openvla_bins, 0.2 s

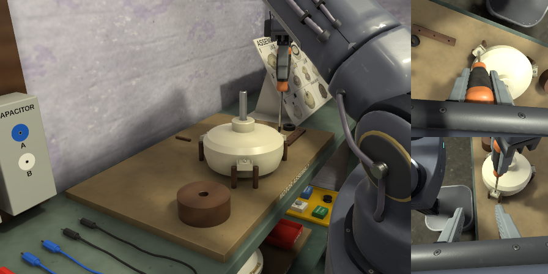R 291 -224 893, -37 89 -27, -83 -19 53, 46. L 178 -149 836, 3 93 36, -32 35 -88, 29. Base. Camera 405, -3 -93 -37

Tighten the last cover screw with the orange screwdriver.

128 128 128 128 128 128 108 128 127 129 125 50 97 1 128 128 128
